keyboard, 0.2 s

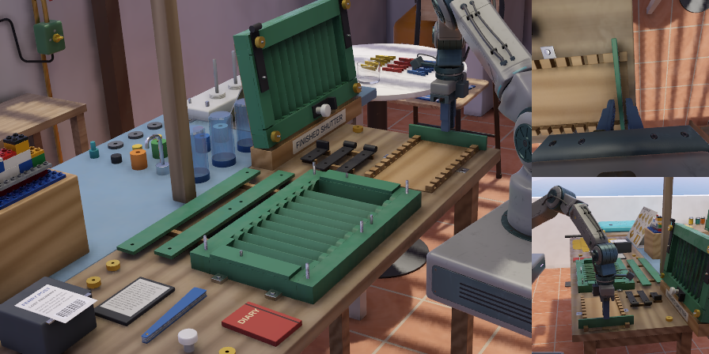R 396 772 2022, 0 100 0, 56 0 83, 18. Base. Camera 1608, -2 40 92, 100 6 0

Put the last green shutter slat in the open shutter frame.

> a1 f7 w1
